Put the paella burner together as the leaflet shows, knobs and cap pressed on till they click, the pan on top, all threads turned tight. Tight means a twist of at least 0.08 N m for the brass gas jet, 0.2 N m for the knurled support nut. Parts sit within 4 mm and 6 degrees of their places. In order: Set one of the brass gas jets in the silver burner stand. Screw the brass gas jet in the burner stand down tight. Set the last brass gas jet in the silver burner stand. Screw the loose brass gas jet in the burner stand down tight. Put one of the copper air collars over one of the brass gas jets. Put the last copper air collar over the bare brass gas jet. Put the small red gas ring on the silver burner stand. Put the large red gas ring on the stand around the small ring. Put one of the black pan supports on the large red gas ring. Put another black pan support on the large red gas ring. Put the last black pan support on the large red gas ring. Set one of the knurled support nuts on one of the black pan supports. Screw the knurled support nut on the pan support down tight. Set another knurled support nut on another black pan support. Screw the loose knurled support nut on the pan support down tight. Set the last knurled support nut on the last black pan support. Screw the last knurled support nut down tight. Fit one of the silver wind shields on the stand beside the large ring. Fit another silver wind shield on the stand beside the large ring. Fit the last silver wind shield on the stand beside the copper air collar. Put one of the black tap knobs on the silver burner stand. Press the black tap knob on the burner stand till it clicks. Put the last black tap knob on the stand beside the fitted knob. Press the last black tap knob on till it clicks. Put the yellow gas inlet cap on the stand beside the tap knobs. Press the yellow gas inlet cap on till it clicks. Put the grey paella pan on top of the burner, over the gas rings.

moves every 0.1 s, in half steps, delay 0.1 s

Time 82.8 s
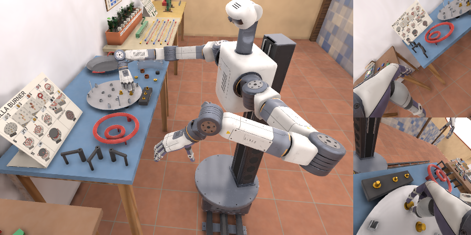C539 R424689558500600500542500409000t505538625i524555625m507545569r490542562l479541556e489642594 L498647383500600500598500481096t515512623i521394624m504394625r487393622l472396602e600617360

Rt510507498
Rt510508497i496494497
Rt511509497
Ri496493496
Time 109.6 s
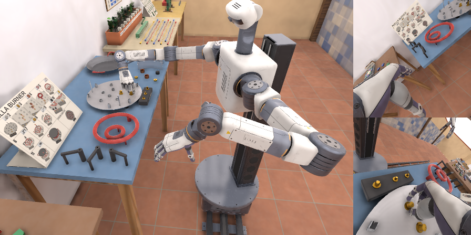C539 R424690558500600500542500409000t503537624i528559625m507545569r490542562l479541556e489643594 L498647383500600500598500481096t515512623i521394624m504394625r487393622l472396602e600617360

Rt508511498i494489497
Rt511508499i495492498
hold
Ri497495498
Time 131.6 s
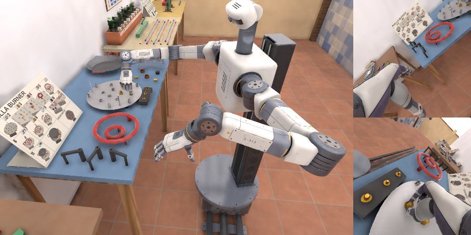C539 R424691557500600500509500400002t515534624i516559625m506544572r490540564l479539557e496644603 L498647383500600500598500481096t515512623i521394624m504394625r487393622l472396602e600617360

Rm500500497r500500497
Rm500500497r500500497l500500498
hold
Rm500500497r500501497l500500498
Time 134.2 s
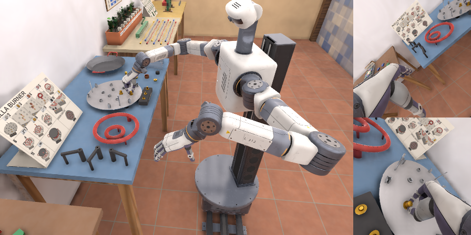C539 R423691559500600500407500463000t514536623i516558625m507545563r490543556l478542551e511641619 L498647383500600500598500481096t515512623i521394624m504394625r487393622l472396602e600617360

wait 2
Rt507514495i502486494
Rt503506498i501493498
Rt500499500i500501500
Rt500497500i500503500
Rt501496500i500504500
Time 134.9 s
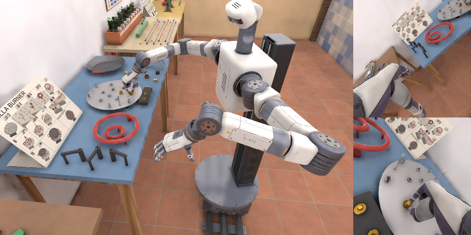C539 R423691559500600500407500463002t513535623i516559625m507545563r490543556l478542551e511641619 L498647383500600500598500481096t515512623i521394624m504394625r487393622l472396602e600617360

Rt501497500
hold
hold
Ri499501500m500500502r500499502l500499501
Rt500498501i499502500m500498507r500498506l501498505
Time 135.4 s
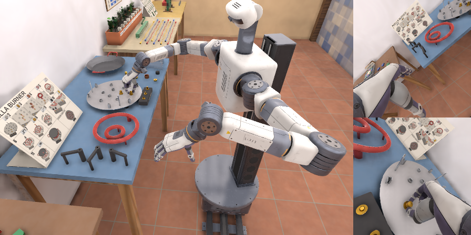C539 R424691558500600499407500463008t514531623i516562625m507545563r490543556l478542551e511641619 L498647383500600500598500481096t515512623i521394624m504394625r487393622l472396602e600617360

Rm500499504r500499504l500498504
Rt501498501m500499506r500497504l500500504
Rm499501504r500498504l500499504
Rl501499504
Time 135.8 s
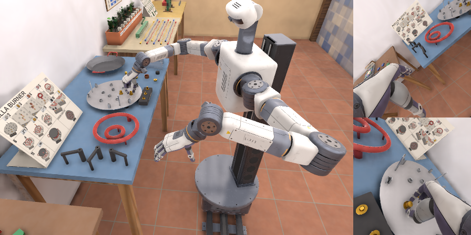C539 R424691558500600499407500463010t515529624i515564625m507544570r490540562l478540556e511641619 L498647383500600500598500481096t515512623i521394624m504394625r487393622l472396602e600617360

Rm500500502
R501502498m500500502r500500502l501500502
R501502496
Rm500500502r500501501
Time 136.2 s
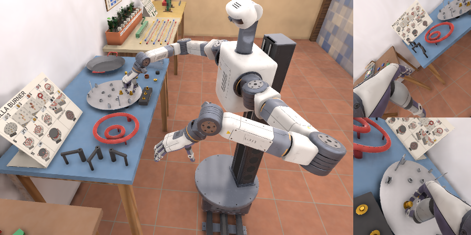C539 R424691558500600499407500463011t515529624i515564625m506544573r490539565l479539559e511641619 L498647383500600500598500481096t515512623i521394624m504394625r487393622l472396602e600617360

Rr500501501
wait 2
Rt500505500i500496500
hold
Rt500505500i500495500
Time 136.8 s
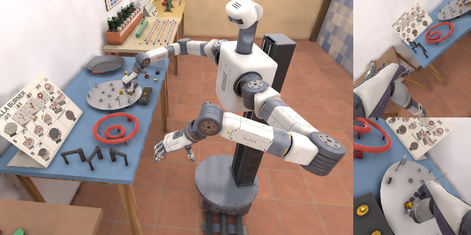C539 R424691558500600499407500463006t515532625i515562625m506544574r490540566l479539560e511641619 L498647383500600500598500481096t515512623i521394624m504394625r487393622l472396602e600617360

Rt500500499i501495500
Ri500497500
R500502500t501507498i501494498r500500499l500500499
Rt501515496i502488495m500500497r500500497l500500497
Rt502521494i503483493
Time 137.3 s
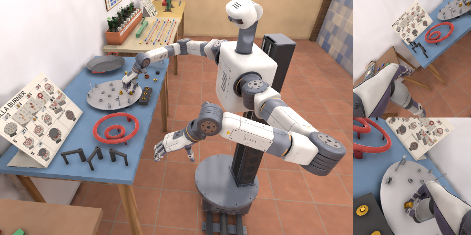C539 R424691558500600499407500463004t515533624i516559625m506544573r490540565l479539559e511641619 L498647383500600500598500481096t515512623i521394624m504394625r487393622l472396602e600617360

Rm500500497r500500497l501500497
Rm500500497r500500497l501501497
Rt502514495i502487495m500500497r500500497
Rm500500497r500500497l500500498
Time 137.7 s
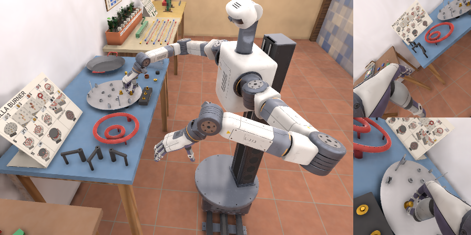C539 R424691558500600499407500463002t514534624i516559625m507544569r490540561l479540555e511641619 L498647383500600500598500481096t515512623i521394624m504394625r487393622l472396602e600617360

Rt503516495i503485495m500500497r500500497l500500498
Rt503518494i503483494m500500497l500500498
R501500498500518500500m500500497r500501498l500501498
R501500498500544500500t503518494m500500497
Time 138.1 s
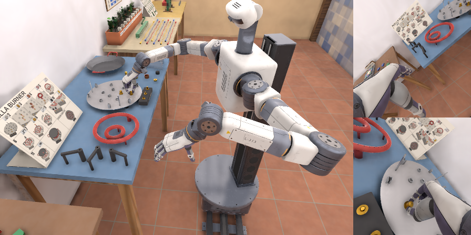C539 R424691558500600499407500464002t514534624i516559625m507544566r491540558l479540553e511641619 L498647383500600500598500481096t515512623i521394624m504394625r487393622l472396602e600617360

R501500498500562500500m500500497r499501498l500501499
R498500499500566500500
R498500499501566498500
R500500500501566498500t507518494m500501499r500502499l500501499
